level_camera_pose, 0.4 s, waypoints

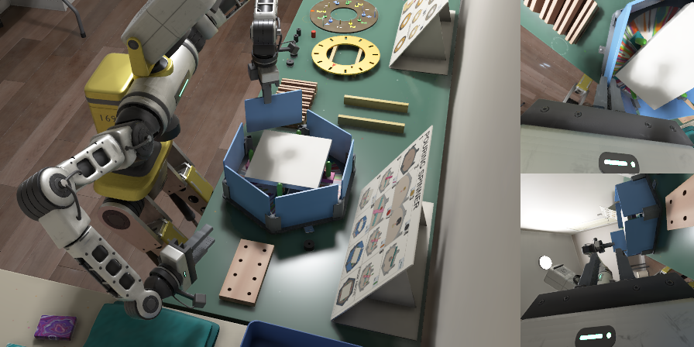R -166 1036 860, 57 0 82, 0 100 0, 30. L -32 1040 1349, 0 100 0, 24 0 -97, 3. Base. Camera 1227, -3 70 71, 100 5 0
R458759465557500582500600500030 L492760587500600500524500403003 B500500500

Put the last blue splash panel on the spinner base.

R458759465557499582500600500030 L492766588501600500524500403000
